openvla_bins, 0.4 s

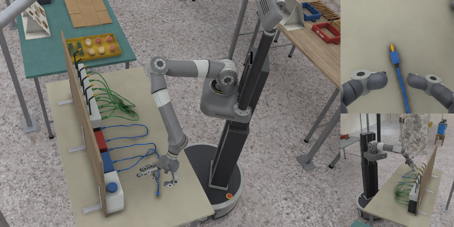R -49 373 1822, -32 87 38, -93 -37 6, 27, tips 0 -26 158, 30 124 157, 0 24 161, -30 124 157. Base. Camera 2454, 9 -68 -73

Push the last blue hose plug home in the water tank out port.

122 126 130 129 93 92 45 128 128 128 128 128 128 128 128 128 128 128 128 128 128 128
